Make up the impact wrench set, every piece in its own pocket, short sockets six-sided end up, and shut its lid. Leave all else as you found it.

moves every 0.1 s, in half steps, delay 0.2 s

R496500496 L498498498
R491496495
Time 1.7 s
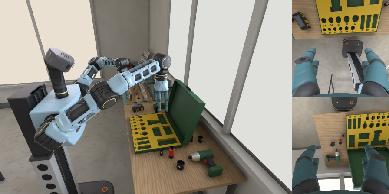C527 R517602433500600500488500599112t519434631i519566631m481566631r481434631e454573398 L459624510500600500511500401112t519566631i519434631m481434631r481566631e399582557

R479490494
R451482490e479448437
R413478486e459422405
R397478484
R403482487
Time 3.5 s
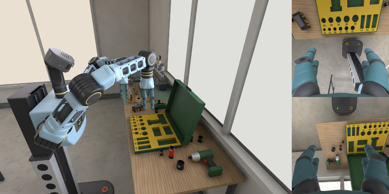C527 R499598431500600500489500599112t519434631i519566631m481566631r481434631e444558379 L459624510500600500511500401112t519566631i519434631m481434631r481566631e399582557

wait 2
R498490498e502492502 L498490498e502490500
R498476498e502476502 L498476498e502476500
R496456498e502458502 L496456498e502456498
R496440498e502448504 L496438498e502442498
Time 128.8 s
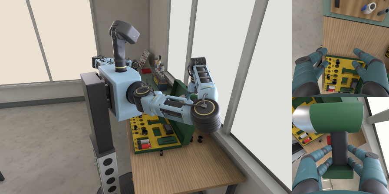C527 R561606441509599506594493468034t519474630i519523631m481524630r481475631e550575365 L475645585500600500595500532061t518539631i519461631m481461631r481539631e401581567

R404530602507516507500e550478592
R408540602507520507500e548486604
R414548603507524507500e543490614
R422558604507528507500e537498621
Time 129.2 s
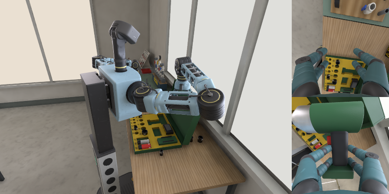C527 R546611456507600507592496460034t518474630i519523631m481524630r481475631e558571379 L475645585500600500595500532061t518539631i519461631m481461631r481539631e401581567

R428564602507532507500e528504624
R434572601505534507500e522514625
R438578600505536507500e514522622
R444584598503538506500e506528620
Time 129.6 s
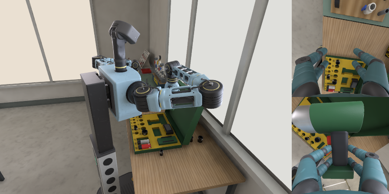C527 R536621472505600506584499446034t518474630i519523631m481524630r481475631e563572399 L475646585500600500595500532061t518539631i519461631m481461631r481539631e401581567

R449588597504540504500e496534620
R453590593504542504500e489538612
R457594592504544504500
R462596590504544502500
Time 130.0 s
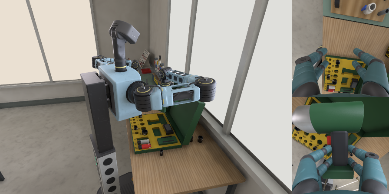C527 R528636487503600504572500430034t518474630i519523631m481524630r481475631e564577418 L475646585500600500595500532061t518539631i519461631m481461631r481539631e401581567

R464598590504544502500
R465598591502544502500
R466598589502544502500
R466598589502544500500
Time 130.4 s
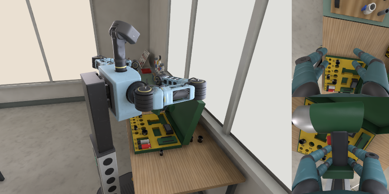C527 R523652501501600501554501416034t518474630i519523631m481524630r481475631e559585434 L475646585500600500595500532061t518539631i519461631m481461631r481539631e400581567

R466600587502544500500
R466598585502542498500
R469592577502538498500
R475580562502530498500
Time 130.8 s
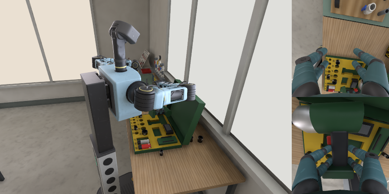C527 R518668515499600499533499406034t518474630i519523631m481524630r481475631e550595448 L475646585500600500595500532061t518539631i519461631m481461631r481539631e400581567

R483566542504522498500
R489556523
R495548509
R498532504
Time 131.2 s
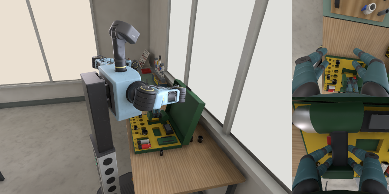C527 R515681523498600498520498402034t518474630i519523631m481524630r481475631e541602455 L475646585500600500595500532061t518539631i519461631m481461631r481539631e401581567

hold
hold
hold
hold
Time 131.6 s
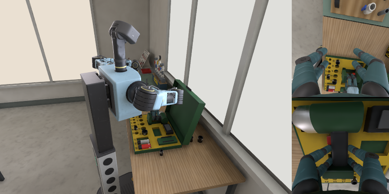C527 R515686524498600499519499402034t518474630i519523631m481524630r481475631e540605456 L475646585500600500595500532061t518539631i519461631m481461631r481539631e401581567

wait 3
R498490496
hold
hold
Rt500520493i499466483m499465484r499538481
hold
hold
R498494498505502493500
R498498496508504487500
R496502496512504481500
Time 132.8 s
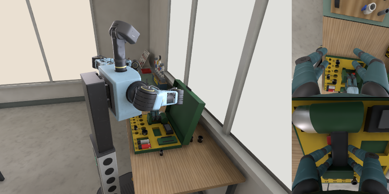C527 R515686523499600499519500402034t518474630i519523631m481524630r481475631e540605455 L475646585500600500595500532061t518539631i519461631m481461631r481539631e401581567

R495504493515504478500
R494504495514504480500
R496504496
R498504498
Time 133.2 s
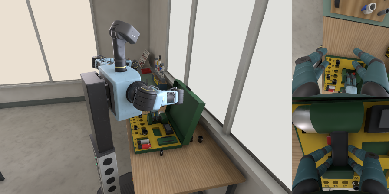C527 R514687523508600505517503401034t518474630i519523631m481524630r481475631e540604455 L475646585500600500595500532061t518539631i519461631m481461631r481539631e401581567

R498506498
R498506498
R498506496
R498508496
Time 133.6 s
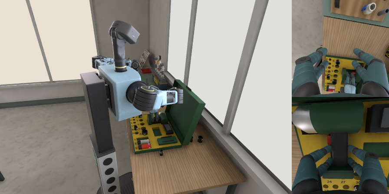C527 R514689523510599507516505401034t518474630i519523631m481524630r481475631e540605456 L475646585500600500595500532061t518539631i519461631m481461631r481539631e401581567

R498492498500500500500
R498490498500500498500
hold
hold
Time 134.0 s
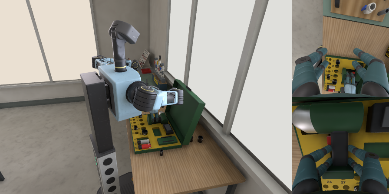C527 R514689523508599507516506401034t518474630i519524631m481524630r481475631e540605455 L475646585500600500595500532061t518539631i519461631m481461631r481539631e401581567

hold
hold
R498484496503500492500
R498476496
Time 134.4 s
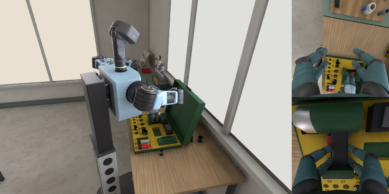C527 R514689523509599507516505401034t518474630i519524631m481524630r481475631e540605455 L475646585500600500595500532061t518539631i519461631m481461631r481539631e401581567

hold
R498480498
hold
hold
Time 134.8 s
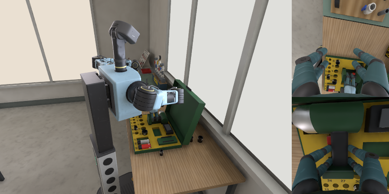C527 R514687523510599507516506401034t518474630i519524631m481524630r481475631e541604455 L475646585500600500595500532061t518539631i519461631m481461631r481539631e401581567

Ri499465483m499465484r499538481
hold
R498492498503500494500
R498494496501498492500i499465483m499465484r499538481
R498498496499498492500i499465483m499465484r499538481
R498500496497498492500i499465482m499465484r499538480
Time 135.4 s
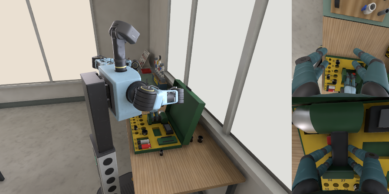C527 R514687523511599507516506401034t518474630i519524631m481524630r481475631e540604456 L475646585500600500595500532061t518539631i519461631m481461631r481539631e401581567

R498504498i499465482m499465484r499538480
R498504498i499465482m499465484r499538480
R498506498502500496500i499465483m499465484r499538481
R498506498i499465483m499465484r499538481
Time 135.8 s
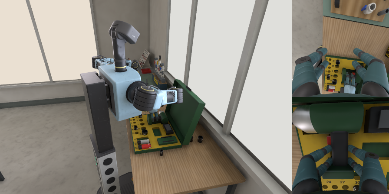C527 R514688523513599505517503401034t518474630i519523631m481524630r481475631e539604457 L475646585500600500595500532061t518539631i519461631m481461631r481539631e401581567

R498506498i499465482m499466484r499538480
R498504498i499465482m499466484r499538480
R498504498i499465482m499466484r499538480
R498506496i499465482m499465484r499538480
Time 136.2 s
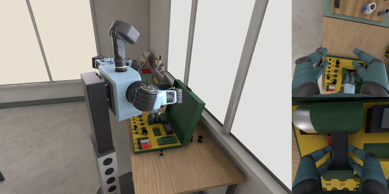C527 R514691523513599505517503401034t518474630i519523631m481524630r481475631e538606457 L475646585500600500595500532061t518539631i519461631m481461631r481539631e401581567

R498506496i499465482m499466484r499538480
Ri499465482m499466484r499538480
Ri499465482m499466484r499538480
Ri499465482m499466484r499538480
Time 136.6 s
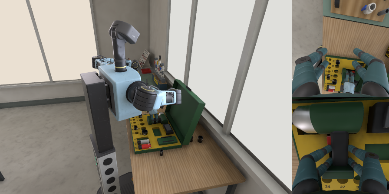C527 R514693523513599505517503401034t518474630i519523631m481524630r481475631e537607457 L475646585500600500595500532061t518539631i519461631m481461631r481539631e401581567

Ri499465482m498466484r499538480
Ri498465483m498466485r499538481
Ri498465483m498466485r498538481
R500498498500500500500t501515495i499473488m499473489r499530487
Rt500505499i500490497m500490498r500511497
Rt500499500i500501500m500501500r500499500
Rt500498500i500502500m500502500r500498500
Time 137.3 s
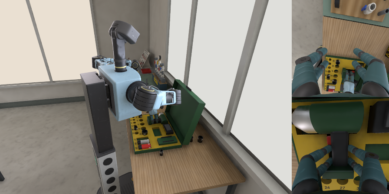C527 R514693523513599505517503401034t519473630i519524631m481524630r481474631e537607457 L475646585500600500595500532061t518539631i519461631m481461631r481539631e401581567

Rm500502500
hold
hold
hold
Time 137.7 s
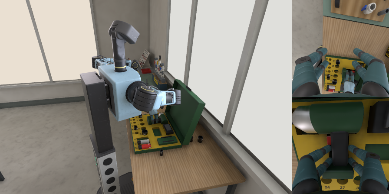C527 R514693523513599505517503401039t518471630i519526631m481527631r481472631e537607457 L475646585500600500595500532061t518539631i519461631m481461631r481539631e401581567

R498474498500500496500 L501496492t500497500i500503500m500503500r500496500
R498446496501500494500 L504494480498500498500t500494500i500509500m500509500r500491500
R499422492501502494500 L514500451496500498500t500498500i500503500m500503500r500497500
R504414480502506498500 L525508418492502497500i500499500r500501500
R520418452504520502500t500501500i500503500m500501500r500498500 L537518383488504499500i500497500m500498500
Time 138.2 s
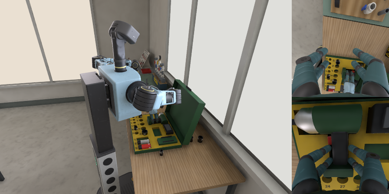C527 R514689523515599506517503401039t519471630i519526631m481527631r481472631e539603457 L475645584501600500595499532053t518535631i519465631m481465631r481534631e401581567

R538426418504536504500t500500501m500502500 L544524362484504498500m500498500
R553436385505552507500i500503500 L549528349484504498500
R564446362505564507500t500499501 L550530343482504496500
R569452351507570509500 L548532340482504496500
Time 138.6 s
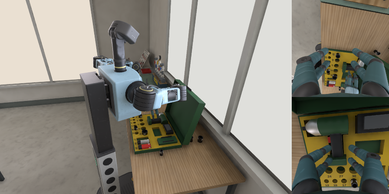C527 R518677516515599506506505400041t519471630i519528631m481528631r481471631e549597449 L481648568502600494595500530056t518536631i519464631m481464631r481536631e406582570

R572456345505574509500 L549532338480504496500
R572458343505574509500 L549532338480504496500
R572460343505574509500 L549532338480504496500e615536531
R574460343503574508500 L550532341483504494500e628542523
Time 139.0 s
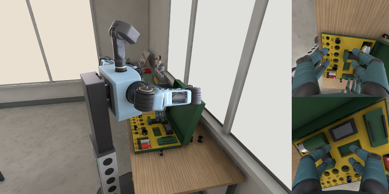C527 R528669495513599506471510405043t519470631i519529631m481529631r481470631e561592426 L489653544503599486596501528056t518536631i519464631m481464631r481536631e418586576

R574462343503574508500 L548532340483506494500
R572462341503574508500 L550532341483506494500
R572462341503574508500e459472308 L551532339483504494500
R570460341503574508500 L551532339483504494500
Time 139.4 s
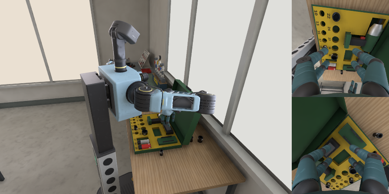C527 R540663471511599505437511423043t519470631i519529631m481529631r481470631e564589397 L497658520505597477597502526056t518536631i519463631m481464631r481536631e438593579

R572460343501574508500 L551532339483504494500
R570460343501574508500 L548532340481504494500
R572462345501576506500 L548532340481504494500
R570462345501576506500 L548532340481504494500
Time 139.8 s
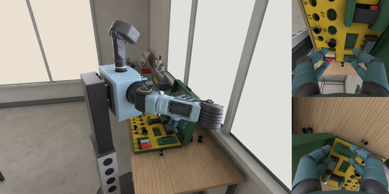C527 R551657448508600504412509453043t519470631i519529631m481529631r481470631e553585368 L505663496506595469597502523056t518536631i519463631m481464631r481536631e460603574

R570462345501574506500 L550532341483504494500
R572460343499574506500 L550532343483502494500
R572460345499574506500 L550532343483502492500
R567462351499570506500e408506455 L550534345483502492500
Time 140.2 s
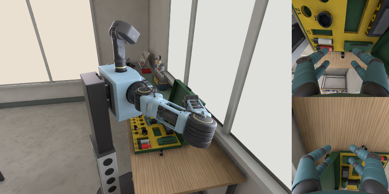C527 R562651425506600503401506490043t519470631i519529631m481529631r481470631e534584349 L512669471507591460598502521056t518536631i519463631m481464631r481536631e477614560

R560466364499566506500e427510468 L547536350483504492500
R544474394498550504500 L539534372485502494500
R530484429498534502500 L531534401487502494500
R514492461 L519540440
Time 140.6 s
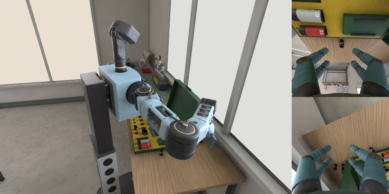C527 R573646403503600502403503526043t519470631i519529631m481529631r481470631e521585343 L520674448508587452598501518056t518536631i519463631m481464631r481536631e487621543

R506496483498510500500 L509544471
L503536490
hold
hold
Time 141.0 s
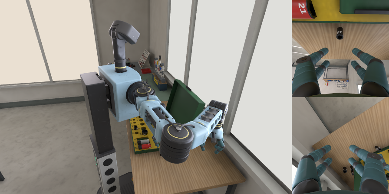C527 R576645396503600501407502536043t519470631i519529631m481529631r481470631e519586342 L523680438509585448598501518056t518536631i519463631m481464631r481536631e489625536

hold
hold
hold
hold
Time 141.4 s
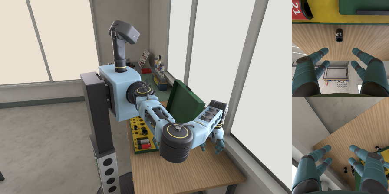C527 R576645395503600501407502537043t519470631i519529631m481529631r481470631e519586342 L523682437509585448598500518056t518536631i519463631m481464631r481536631e488625536

hold
R496498504 L498500502
R495498506 L498500504
hold
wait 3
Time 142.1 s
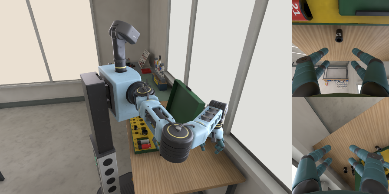C527 R576645396503600501407502537043t519470631i519529631m481529631r481470631e519586342 L523682438509585448598500518056t518536631i519463631m481464631r481536631e488625536

L494514501t500495500i500505500m500505500r500495500
L490530503500500498500t500488500i500512500m500512500r500488500
L490548503t500488500i500512500m500512500r500488500
L492554503t500488500i500512500m500512500r500488500
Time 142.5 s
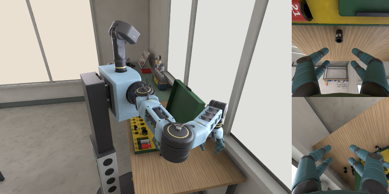C527 R576645396503600501407502537043t519470631i519529631m481529631r481470631e519586342 L523684438509585448598500518048t518531631i519467631m481468631r481532631e488626536

L494548501t500489500i500512500m500512500r500488500
L496538502t500489500i500512500m500512500r500488500
L496524502t500499500i500503499m500503499r500498499
Lt500496498i500507497m500507497r500493497
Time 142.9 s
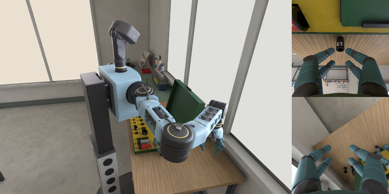C527 R576645396503600501407502537043t519470631i519529631m481529631r481470631e519586342 L522691438510585448598500518019t518517631i519482631m481482631r481518631e486628535

Lt500492496i500514494m500512495r500488495
Lt500489496i500517494m500515494r500485494
hold
Lt500489496i500516494m500507497r500493497
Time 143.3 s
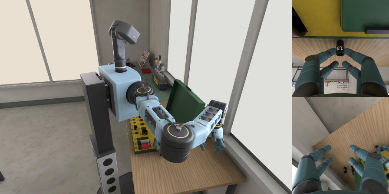C527 R576645396503600501407502537043t519470631i519529631m481529631r481470631e519586342 L522693438510585448598499518015t518515630i519484630m481493627r481507627e486629535

hold
hold
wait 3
L498474500
L498448502
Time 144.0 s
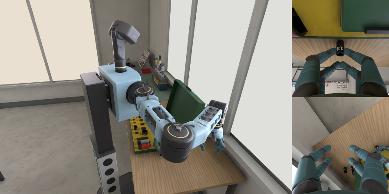C527 R576645396503600501407502537043t519470631i519529631m481529631r481470631e519586342 L522693438510585448598499518015t518515630i519484630m481494627r481506627e486629535

L498414502
L495398506502496502500
L488404519505486511500
L480422534508470521500
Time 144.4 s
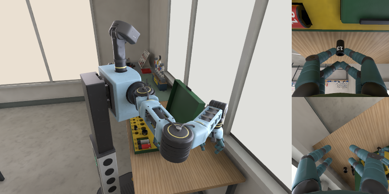C527 R576645396503600501407502537043t519470631i519529631m481529631r481470631e519586342 L522683438510585448598499518015t518515630i519484630m481494627r481506627e487626537

L467446557512452532500
L458464572516436540500
L452478585519424544500
L450490589523416547500
